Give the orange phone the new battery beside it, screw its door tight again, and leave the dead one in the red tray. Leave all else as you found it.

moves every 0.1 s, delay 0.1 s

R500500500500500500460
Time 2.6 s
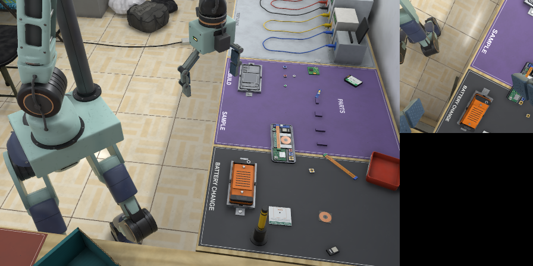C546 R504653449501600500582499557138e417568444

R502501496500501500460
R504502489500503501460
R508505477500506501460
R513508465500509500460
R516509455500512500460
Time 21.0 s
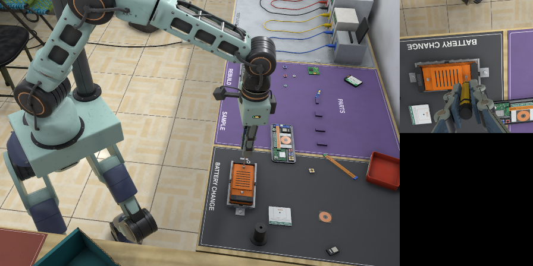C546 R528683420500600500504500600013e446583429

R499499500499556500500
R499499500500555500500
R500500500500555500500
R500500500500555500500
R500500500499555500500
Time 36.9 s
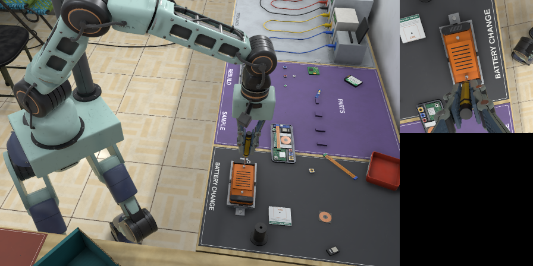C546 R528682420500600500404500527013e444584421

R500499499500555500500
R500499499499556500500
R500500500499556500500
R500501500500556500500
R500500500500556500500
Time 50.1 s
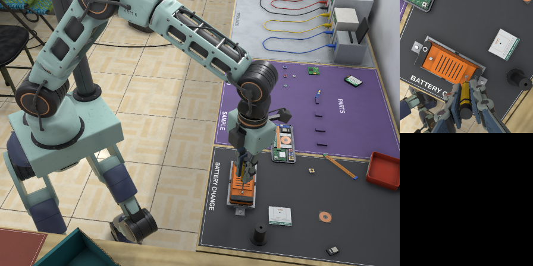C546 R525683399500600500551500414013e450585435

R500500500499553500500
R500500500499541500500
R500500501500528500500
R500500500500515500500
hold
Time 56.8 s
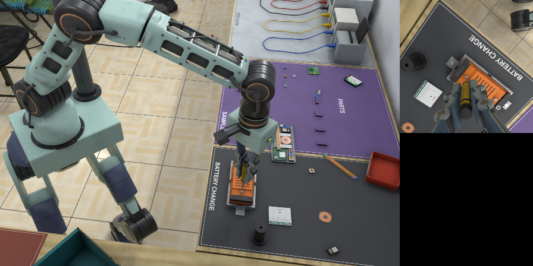C546 R525683399500600500444500583013e444585417

R499500499500555500500
R500500500499555500500
R500499500499555500500
R500500500500555500500
R499500499500555500500
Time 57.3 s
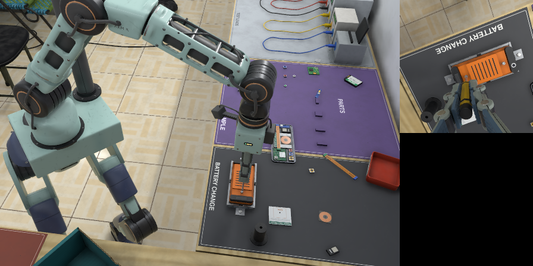C546 R525683399500600500532500595013e445584421

R499500500500555500500
R500499500499555500500
R500500500499556500500
R500500500499555500500
R499500500499555500500
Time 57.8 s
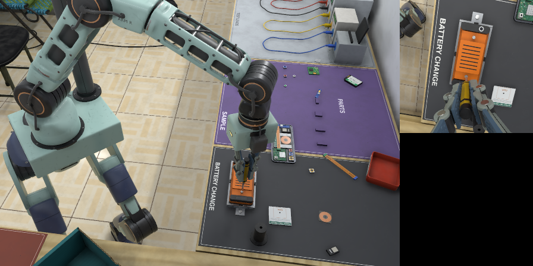C546 R525683398500600500599500511013e447584428

R499500500499556500500e504501515
R500500500500555499500
R500500501500555499500
R499500500499555500500
R500500501499554501500
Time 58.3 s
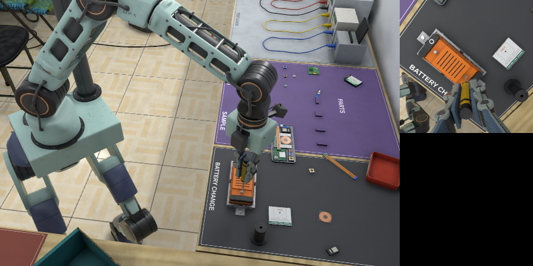C546 R525683399501600500560500420013e449585435

R501500501500554500500
R500500500500553500500
R500500500500542500500
R500500500499528500500
R500500500499515500500
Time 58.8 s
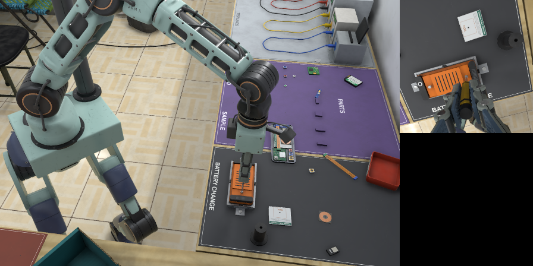C546 R525683399500600500476500403013e452586440

hold
hold
R500502500
R500503500
R500504500
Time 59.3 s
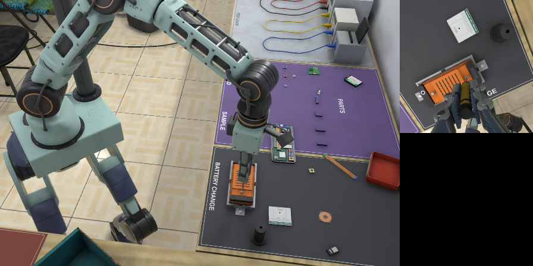C546 R525683399500600500468500405013e452586440

R500503500
R500502500
hold
hold
R500501500500491500500
R500501500500479500500
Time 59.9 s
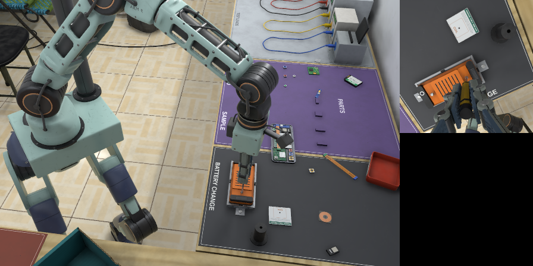C546 R525684399500600500468500405013e452587440

R500501500501464500500
R500501500501453500500
R500501500501448500500
R500501499501446500500
R500501499500445500500
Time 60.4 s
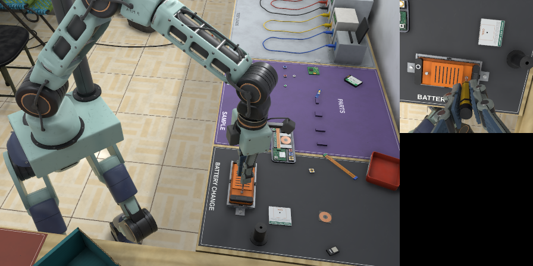C546 R525684399500600500544500410013e450585434

R500501499500445500500
R500501499500446500500
R500501499501447500500
R500501499501445500500
R501501500500445500500
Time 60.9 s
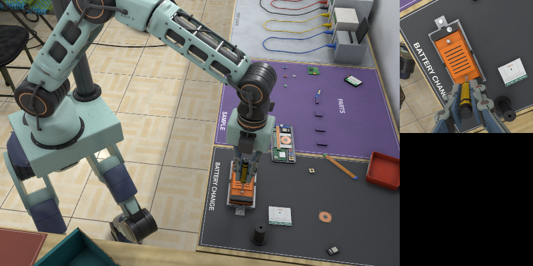C546 R525684399500600500600500491013e447584428

R501501500500446500500
R501501500500445500500
R500501500501445500500
R500501500501445500500
R500501500501446500500
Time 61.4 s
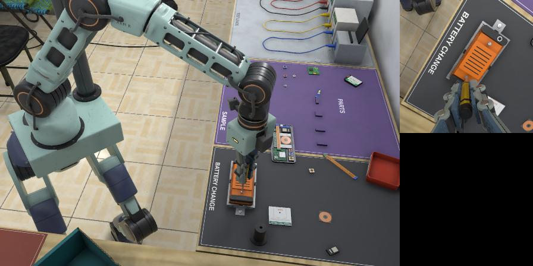C546 R525684398500600500568500573013e446584424

R500501500500446501500
R500501500500446501500
R500501500501446500500
R500501500501446500500
R500501500500446500500
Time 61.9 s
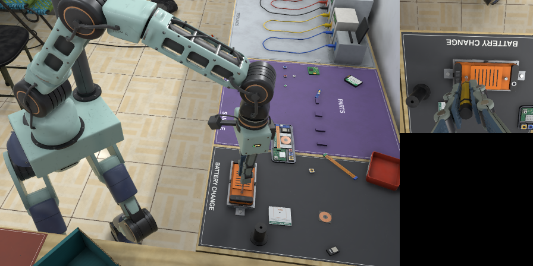C546 R525684399500600500474500596013e444585418

R500501500500446500500
R500501500501447500500
R500501500501446501500
R500501500500445500500
R500501500500446500500
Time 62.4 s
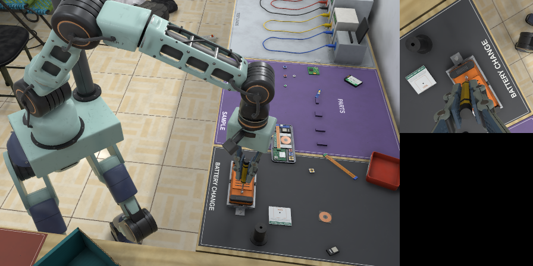C546 R525684399500600500404500529013e443586411

R500501500501446500500e497503490
R500501500501446500500
R500500500501446500500
R500500500500446500500
R500500500501447500500
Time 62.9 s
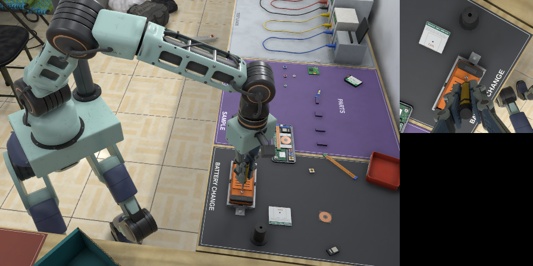C546 R525684399500600500424500435013e441588405

R500500500501459500500
R500500499501472500500
R500500500500486500500
hold
hold
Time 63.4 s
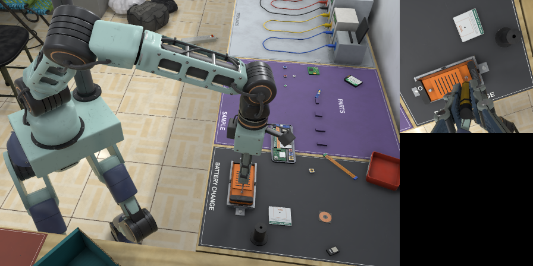C546 R525683399500600500480500402013e440590400

hold
R500498500500504500500
R500496500500511500500
R500496500500527500500
R500498500500542500500
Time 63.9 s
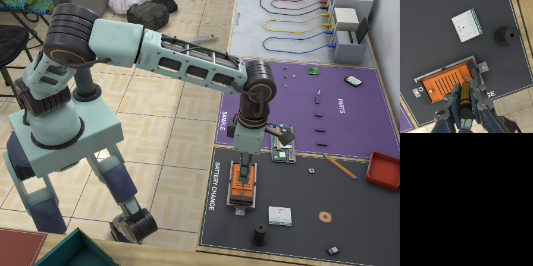C546 R525683399500600500469500405013e440589402

R500500500499551500500
R500500500499554500500
R500500500499555499500
R501500500500555499500
R500499500500556500500
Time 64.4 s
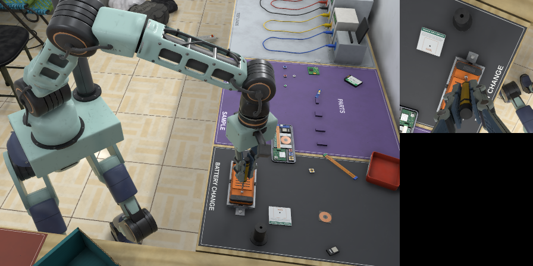C546 R525682399500600500404500472013e441586409

R501500500500556500500
R500500500499555500500
R500500500499554500500
R500499500500555500500
R500500500500556500500
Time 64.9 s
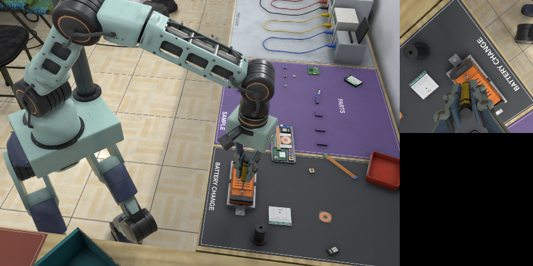C546 R525682399500600500420500560013e443585414

R500500500500555500500
R500500500499555500500
R500500499499555500500
R500500500500555500500
R500500499500556500500
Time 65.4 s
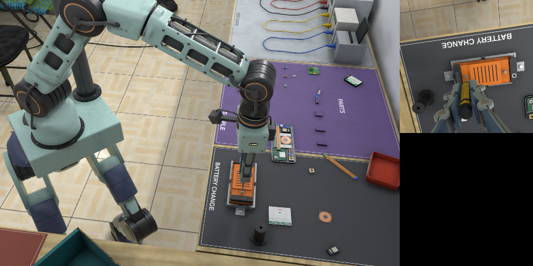C546 R525683399500600500521500598013e445584421

R500499500499555500500
R500499500499555500500
R499500500499555500500
R499500500500556500500
R500500500500555499500
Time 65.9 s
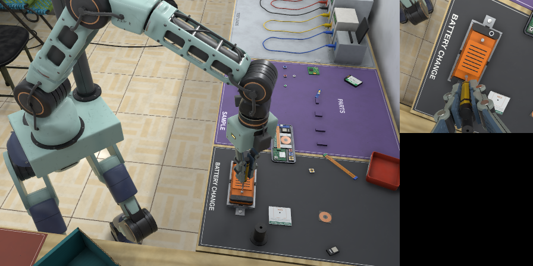C546 R525682398500600500591500542013e447584426

R500500500499555500500
R500500500499555500500
R500500501499555500500
R499500500500555500500
R499500500500556500500
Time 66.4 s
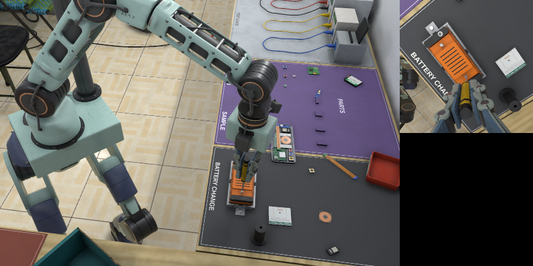C546 R525682399500600500576500435013e449584433

R500500500499555500500
R500500501499554500500
R500500501499553500500
R500500500500543500500
R500500500500528500500
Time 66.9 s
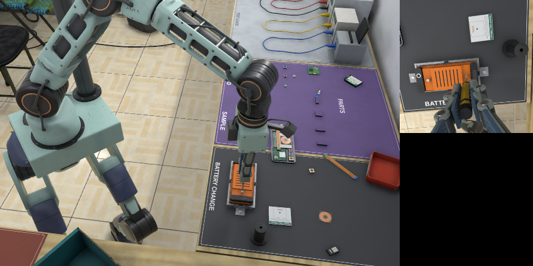C546 R525682399500600500495500400013e451585438

R500500500500514500500
R500500500500505500500
hold
hold
R500502500
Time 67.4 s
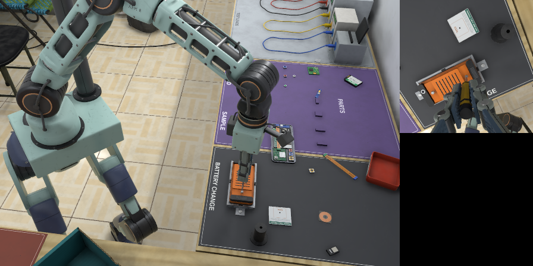C546 R525682399500600500468500405013e452586439

R500503500
R500504500
R500503500
R500502500
hold
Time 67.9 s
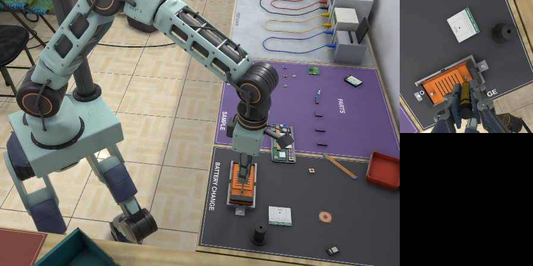C546 R525684399500600500469500405013e452586439

hold
R500501500500491500500
R500501500500479500500
R500501500500464500500
R500501500500453500500
R500501500501447500500
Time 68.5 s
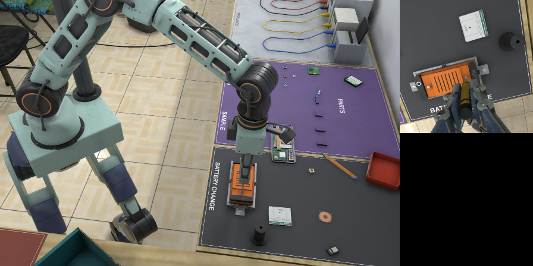C546 R525684399500600500507500400013e451585436

R500501499501446500500
R500501499501446500500
R500501500500445500500
R500501500500445500500
R500501500501446500500
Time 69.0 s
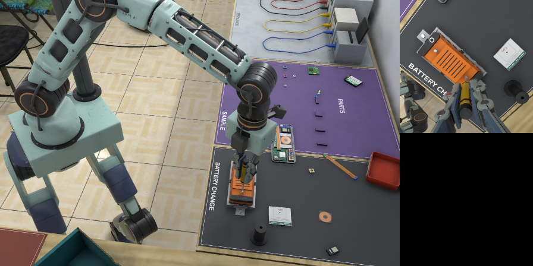C546 R525684399500600500583500444013e449584431

R500501499501445501500
R500501500501446501500
R501501500501446500500
R500501500501446500500
R500501500500446500500
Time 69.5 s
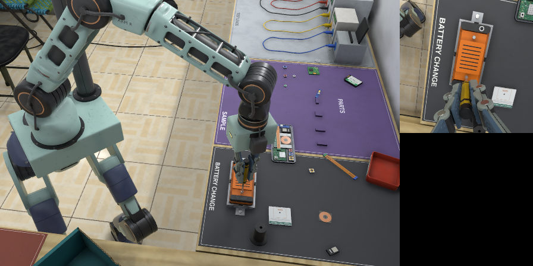C546 R525684398500600500587500550013e446584424

R500501501500446500500
R500501500501445501500
R500501500501446501500
R500501500501446500500
R500501500500445500500
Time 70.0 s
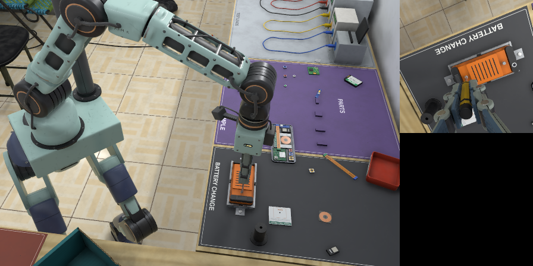C546 R525684399500600500504500600013e444585418

R500501500500445500500e499502492
R500501500501446500500
R500501500501446500500
R500501500500446500500
R500501500500445500500
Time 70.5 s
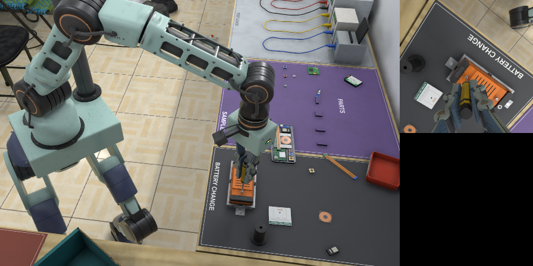C546 R525683399500600500424500564013e443585414

R500501500500446500500
R500501500500446500500
R500501500501445500500
R500501500501446500500
R500500500501446500500
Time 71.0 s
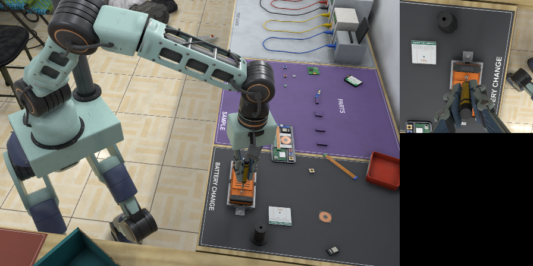C546 R525683399500600500405500468013e441587407

R500500500500446500500
R500500500501449500500
R500500499501459500500
R500500499501472500500
R500500500500486500500
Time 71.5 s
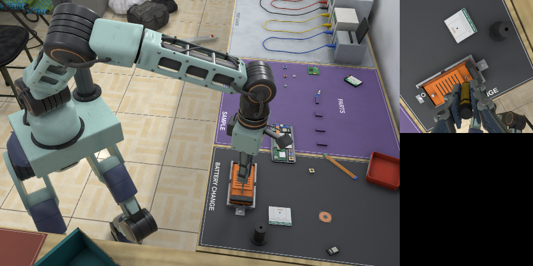C546 R525683399500600500469500405013e440590401

hold
hold
R500498500500504500500
R500496500500511500500
R500496500499527500500
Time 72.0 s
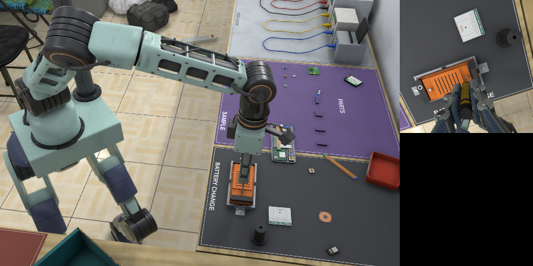C546 R525683399500600500479500402013e440591400

R500498500499542500500
R500499501500551500500
R500500500500554500500
R501500500499555500500
R501500500499556500500
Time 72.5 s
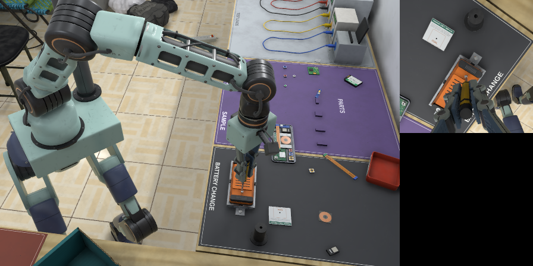C546 R525682399500600500412500452013e441587407

R500500500499556500500
R500499500499555500500
R500500500499556500500
R500500500499556500500
R500500500500555499500
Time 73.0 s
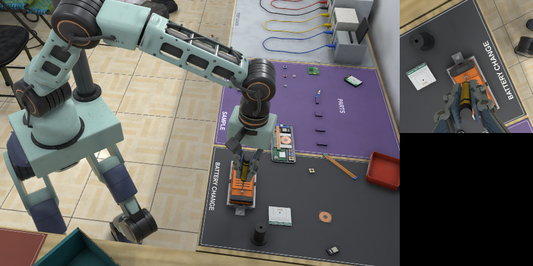C546 R525682399499600500409500542013e443586413

R501500500500554499500
R500500499500555500500
R500500500499555500500
R500500500499555500500
R500500500499556500500
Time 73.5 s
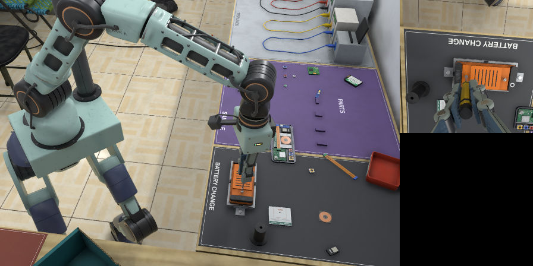C546 R525682399500600500489500599013e444584419

R500499499500555500500
R499499500500556500500
R499500500500555500500
R500500500499554500500
R500500500499555500500
